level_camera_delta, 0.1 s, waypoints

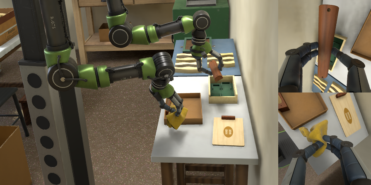R 91 716 1361, 45 88 14, 78 -31 -53, 0, tips 0 -9 144, 12 3 146, -12 5 146. L 286 662 1628, 53 85 -1, -85 53 4, 29, tips 0 24 144, 12 -22 146, -12 -22 146. Base. Camera 826, -3 42 91, 100 7 0

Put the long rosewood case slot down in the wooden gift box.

R500500500521540506500t500527484i500478488m500478488 L527520534501500500485t500473488i500522492m500523491 B500500500
